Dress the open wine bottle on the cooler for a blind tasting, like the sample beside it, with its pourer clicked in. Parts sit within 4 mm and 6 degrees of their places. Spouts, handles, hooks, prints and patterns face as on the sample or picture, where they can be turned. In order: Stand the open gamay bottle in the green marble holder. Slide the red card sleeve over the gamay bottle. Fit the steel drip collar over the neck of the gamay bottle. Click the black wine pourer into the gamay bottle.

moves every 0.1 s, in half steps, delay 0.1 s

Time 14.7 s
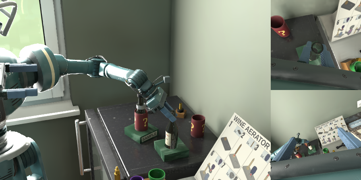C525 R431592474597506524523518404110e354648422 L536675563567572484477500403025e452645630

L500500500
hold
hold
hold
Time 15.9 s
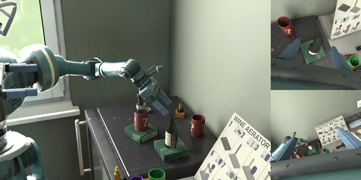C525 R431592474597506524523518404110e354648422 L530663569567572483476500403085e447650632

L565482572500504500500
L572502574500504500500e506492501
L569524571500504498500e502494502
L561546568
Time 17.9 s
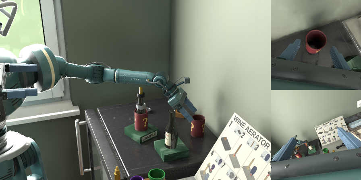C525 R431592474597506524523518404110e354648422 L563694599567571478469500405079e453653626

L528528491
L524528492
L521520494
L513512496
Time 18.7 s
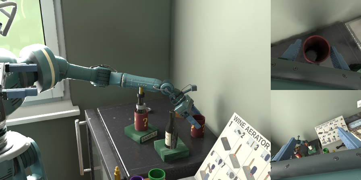C525 R431592474597506524523518404110e354648422 L569700597567571478469500405073e458653621

L500502500500500500497
hold
L498500500500500500497
hold
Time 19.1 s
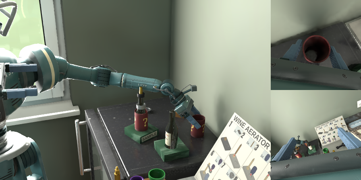C525 R431592474597506524523518404110e354648422 L569700597567571478469500405067e458653621

L500500500500500500497
hold
L500500500500500500497
L500500500
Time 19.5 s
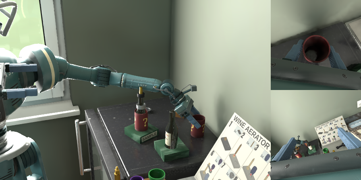C525 R431592474597506524523518404110e354648422 L569701597567571478469500405061e458653621

L500500500500500500497
hold
L500500500500500500497
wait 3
L500482498
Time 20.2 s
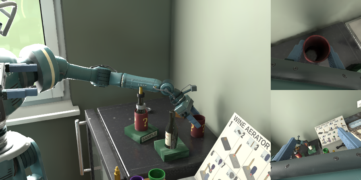C525 R431592474597506524523518404110e354648422 L569701597567571478469500405058e458653621

L498462498
L493432493
L484416487
L478402476
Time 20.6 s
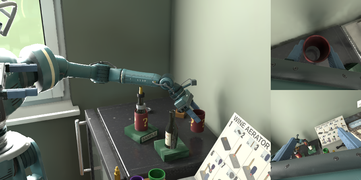C525 R431592474597506524523518404110e354648422 L568688596567570478469500405058e457648625

L471402471
L466402464
L460404461
L455408456
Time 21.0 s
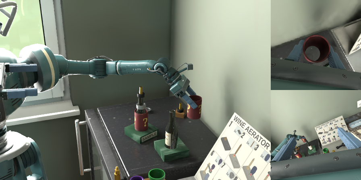C525 R431592474597506524523518404110e354648422 L560668588567570478469500405058e455645628

L452412451
L449420444
L443428441
L438442436
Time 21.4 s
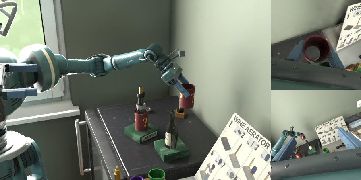C525 R431592474597506524523518404110e354648422 L549651577567570478469500405058e455644628

L436456434
L447476444
L461494459
L474504475
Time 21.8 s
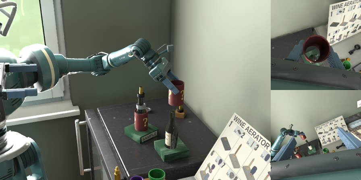C525 R431592474597506524523518404110e354648422 L538645566568570478469500405058e457642628

L486506485
L495504493
L498502498
hold
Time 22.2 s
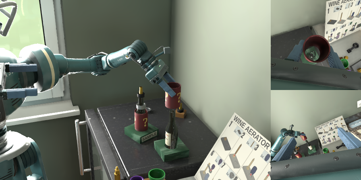C525 R431592474597506524523518404110e354648422 L536646564567571478469500405058e457642628

hold
L498512498502500500500
L499526496
L499534496
L500534498
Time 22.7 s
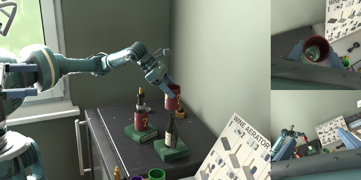C525 R431592474597506524523518404110e354648422 L536649563567571478469501405058e456643628

L500544500
L500556500e483514507
L500564500
L500564500
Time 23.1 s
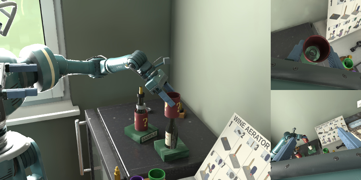C525 R431592474597506524523518404110e354648422 L536659563567571478469501405058e453647629

L500564500
L498566500
L498566502
L500564502
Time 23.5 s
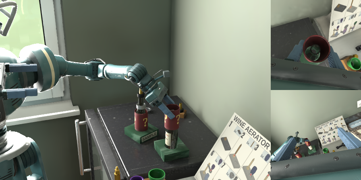C525 R431592474597506524523518404110e354648422 L536673563567571478469501405058e449651630

L500564500e487512502
L500562498e489510502
L498556500e492512499
L498544500e492512499
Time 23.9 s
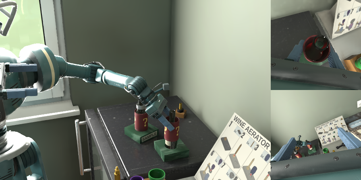C525 R431592474597506524523518404110e354648422 L536686563567571478469501405058e447654630

L500532500
L500522500
L500512500
hold
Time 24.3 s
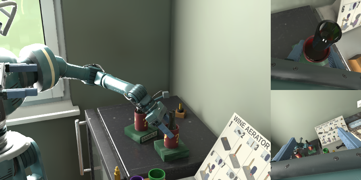C525 R431592474597506524523518404110e354648422 L536692563567571478469501405058e446655629

hold
hold
L500504500500500500519
hold
L500502500
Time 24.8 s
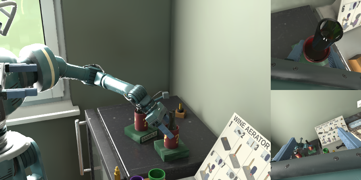C525 R431592474597506524523518404110e354648422 L536693563567571478468500405065e446655629

hold
hold
hold
L493492503
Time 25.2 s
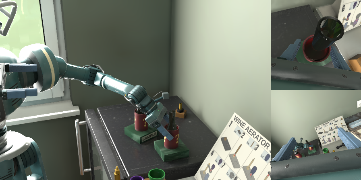C525 R431592474597506524523518404110e354648422 L536693563567571478469500405077e446655629

L483480507
L472468511500500500497
L465460512
L459452515500496502497
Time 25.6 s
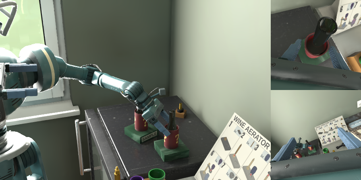C525 R431592474597506524523518404110e354648422 L531687565567570478469500405074e442656631

L452438520500490502500
L447426525500484500497
L444420531500482500500
L444418539500482502500e480498511
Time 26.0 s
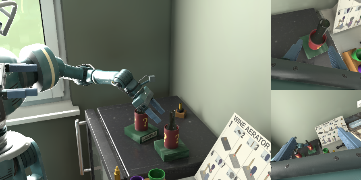C525 R431592474597506524523518404110e354648422 L520672570569571484477500403068e436657634

L443418545500482502500
L442422551502482502500
L443426557500482502500
L446436568500482500500
